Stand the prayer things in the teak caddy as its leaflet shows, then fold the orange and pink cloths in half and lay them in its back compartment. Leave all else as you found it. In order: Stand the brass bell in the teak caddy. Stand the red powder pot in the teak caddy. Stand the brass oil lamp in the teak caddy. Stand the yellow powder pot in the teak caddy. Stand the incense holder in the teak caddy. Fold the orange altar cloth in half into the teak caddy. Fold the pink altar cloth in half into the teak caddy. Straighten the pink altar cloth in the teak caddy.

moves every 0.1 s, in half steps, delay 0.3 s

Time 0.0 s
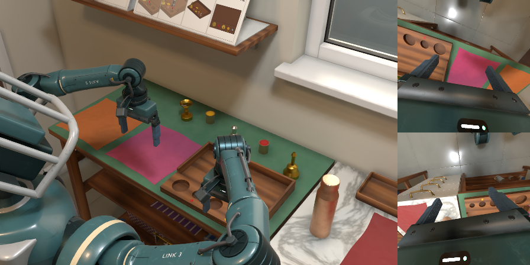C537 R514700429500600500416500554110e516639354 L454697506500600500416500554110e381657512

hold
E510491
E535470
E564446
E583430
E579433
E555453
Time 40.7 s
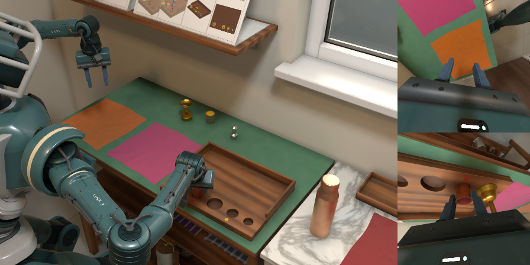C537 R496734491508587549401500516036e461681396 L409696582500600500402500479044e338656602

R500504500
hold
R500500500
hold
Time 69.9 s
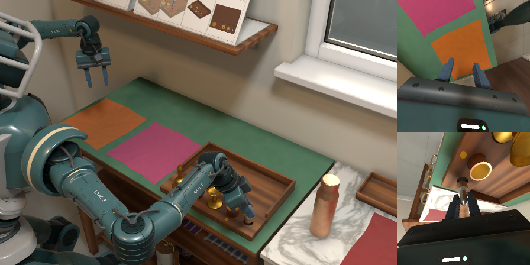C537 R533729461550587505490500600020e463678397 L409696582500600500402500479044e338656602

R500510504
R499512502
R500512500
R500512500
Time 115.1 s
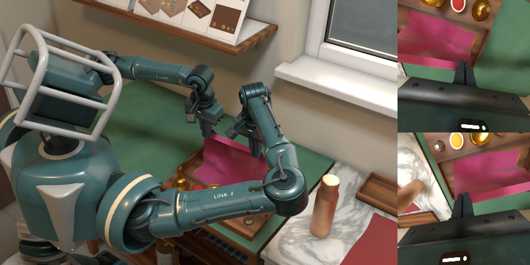C537 R539702491510599511422501562002e542659412 L504705518507599512420498561002e430655539

R524538530e500506523 L523540532
R522534526503500499500 L521536528503500499500
R518528520 L516528523
R512518511 L511518513
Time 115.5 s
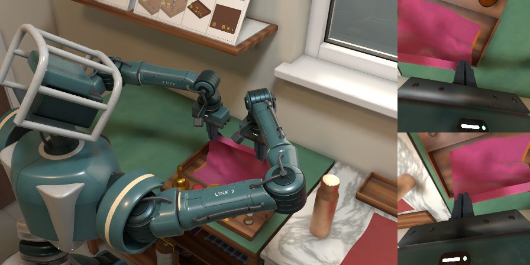C537 R544710497511599512421501562002e543662416 L509713524508599513421499561002e432660538

hold
hold
hold
hold
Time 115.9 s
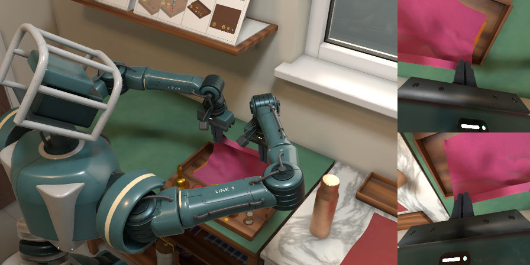C537 R547715502511599513421500562002e543664420 L513718529509599514421498561002e434663537

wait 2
R489502487497500501500 L491502492498500499500
R477506475496500502500 L481504482496500500500
R469510466495500504500 L472508472493500500500
R467516462494500506500 L472512468493500505500
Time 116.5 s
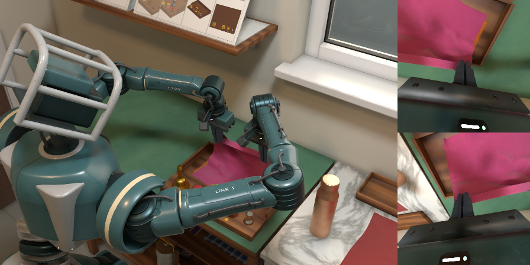C537 R547715502511599513421501562002e543664420 L513719529509599514421498561002e434663537

R467522462494500506500 L473518466492500507500
R467526462493500505500 L472522468493500508500
R468530463492500507500 L473528471494500506500
R472534465492500507500 L478532471493500505500
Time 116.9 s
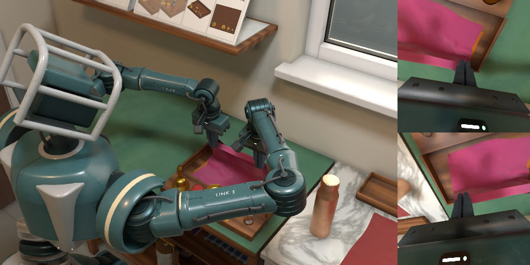C537 R542718496509599510421500562002e543665415 L508720524509599510421500561002e431664540

R477538468494500506500 L482534476493500505500
R478540474494500506500e501508487 L486536480494500506500
R483542478493500505500 L488540484495500504500
R485542482494500503500 L491540488494500503500
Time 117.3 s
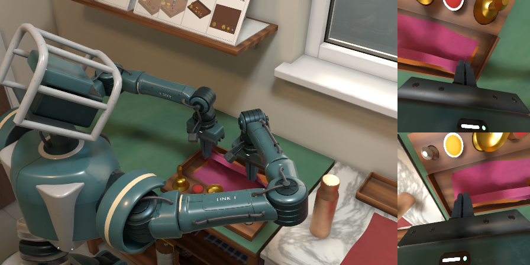C537 R535724488505600505421501562002e544667411 L503726517504600505421500561002e430667542

R489540487496500502500 L493538492
R493536492 L497536494
R498532496 L498534496
R498528499 L498528499
